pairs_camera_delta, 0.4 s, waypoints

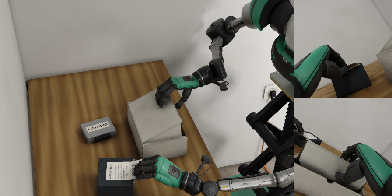R 73 28 1611, -53 81 26, -78 -34 -53, 43, tips 15 18 125, 21 75 125, 4 77 126, -12 77 122, -27 73 109. L -21 217 1429, -83 15 53, 47 70 54, 0, tips 14 -41 123, 18 -51 124, 2 -52 126, -13 -52 122, -27 -50 110. Base. Camera 1133, -1 -79 -61

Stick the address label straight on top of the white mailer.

R: position x=+22 y=+3 z=+9 rotation rx=+1.8 ry=+4.8 rz=-4.9 grip=+3 thumb thumb_x=+0 thumb_y=-1 thumb_z=+0 index index_x=+0 index_y=+1 index_z=+0 middle middle_x=+0 middle_y=+1 middle_z=+0 ring ring_x=+0 ring_y=+2 ring_z=+0 little little_x=+0 little_y=+2 little_z=+0 | L: position x=+1 y=-6 z=-6 rotation rx=+0.3 ry=+0.1 rz=-0.5 thumb thumb_x=+4 thumb_y=-26 thumb_z=-14 index index_x=+2 index_y=+12 index_z=-6 middle middle_x=+2 middle_y=+11 middle_z=-5 ring ring_x=+1 ring_y=+5 ring_z=-3 little little_x=-1 little_y=+0 little_z=+0 | base forward=+0 left=+0 turn_left=+0.0
